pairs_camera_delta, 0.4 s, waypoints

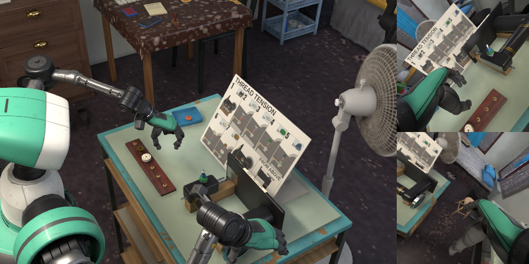R 117 268 1033, -1 76 65, 87 -32 38, 96, tips 15 -12 123, 21 106 124, 4 106 125, -13 107 122, -28 104 102. L -104 45 1572, 0 76 65, -98 12 -13, 42, tips 15 -19 124, 24 -76 126, 6 -76 126, -10 -40 66, -21 -39 59. Base. Camera 1222, 0 -76 -65

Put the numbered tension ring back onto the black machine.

R: position x=+0 y=+0 z=+0 rotation rx=-0.1 ry=+0.0 rz=+0.0 | L: position x=-83 y=+5 z=+108 rotation rx=-0.1 ry=-0.3 rz=+0.3 grip=+1 thumb thumb_x=+0 thumb_y=+0 thumb_z=+0 middle middle_x=+0 middle_y=+0 middle_z=+0 ring ring_x=+0 ring_y=+0 ring_z=-1 little little_x=-1 little_y=+0 little_z=+0 | base forward=+0 left=+0 turn_left=+0.0
